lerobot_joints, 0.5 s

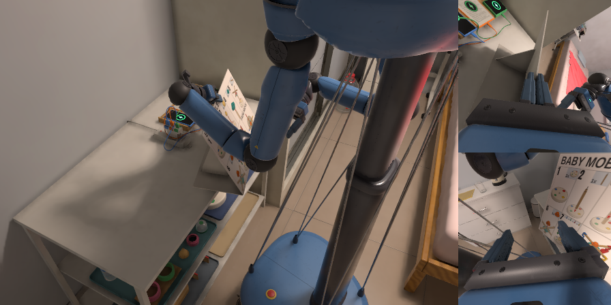R joints 2 -35 125 66 -89 91, 234 -18 265, 6 91 -41, 100 -6 0, 92. L joints 1 3 110 57 -100 153, 462 40 318, 7 -83 -55, -71 -43 55, 7. Torso joints 828. Base. Camera -293 862 1054, 48 -57 -67, -77 -64 -1
{"right_j1.pos": 2.2, "right_j2.pos": -34.9, "right_j3.pos": 124.9, "right_j4.pos": 65.8, "right_j5.pos": -88.7, "right_j6.pos": 90.6, "right_grip.pos": 98, "left_j1.pos": 1.4, "left_j2.pos": 3.4, "left_j3.pos": 109.5, "left_j4.pos": 57.4, "left_j5.pos": -99.6, "left_j6.pos": 152.8, "left_grip.pos": 7, "t1.pos": 828.1, "forward.pos": 0.0, "left.pos": 0.0, "turn_left.pos": 0.0}

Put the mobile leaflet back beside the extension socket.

{"right_j1.pos": 2.2, "right_j2.pos": -34.9, "right_j3.pos": 124.9, "right_j4.pos": 65.9, "right_j5.pos": -88.7, "right_j6.pos": 90.6, "right_grip.pos": 98, "left_j1.pos": -8.8, "left_j2.pos": 21.5, "left_j3.pos": 84.1, "left_j4.pos": 57.3, "left_j5.pos": -96.1, "left_j6.pos": 147.5, "left_grip.pos": 0, "t1.pos": 828.1, "forward.pos": 0.0, "left.pos": -0.1, "turn_left.pos": 0.0}
